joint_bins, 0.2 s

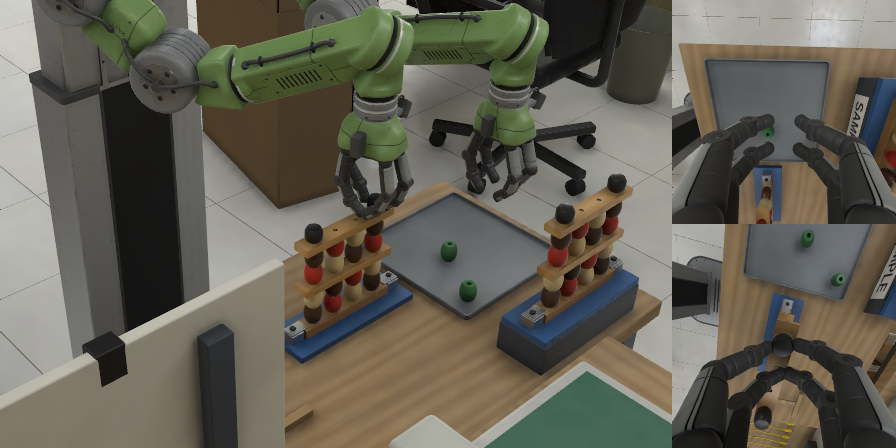R joints -31 14 23 77 119 150 134, 476 45 191, 0 0 -100, 96 28 0, 19, tips 17 -18 146, 18 17 146, -18 5 145, -18 -5 145. L joints 12 9 18 81 52 -138 -140, 509 292 141, 0 0 -100, 100 1 0, 22, tips 19 19 147, 18 -19 146, -18 -19 147, -18 19 146. Torso joints 847. Base. Camera 1361 -853 1019, -60 57 -57, 67 74 3

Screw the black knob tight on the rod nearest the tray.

127 128 123 135 123 134 169 8 128 129 128 128 126 126 128 126 126 128 130 127 128 128 128 128 128 128 128 43 128 128 128 128 128 128 128 128 128 128 128 128 128 128 128 128
